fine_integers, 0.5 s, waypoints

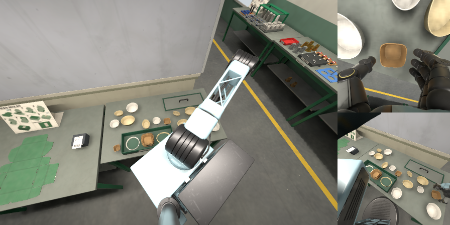R 245 -633 75, 2 0 -100, 99 -15 2, 96, tips 0 -61 176, 30 60 178, 0 58 178, -30 59 178. Base. Camera -8 157 1185, 40 -35 -85, -66 -75 0
24502,-63301,7511,23719,20395,265,9630,0,-6135,17596,3034,5958,17830,0,5825,17793,-3034,5864,17803,0,0,0

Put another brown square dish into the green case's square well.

24671,-63132,4723,23664,20368,242,8367,0,-5736,17595,3034,5100,17828,0,4921,17792,-3034,4959,17802,2,-1,0
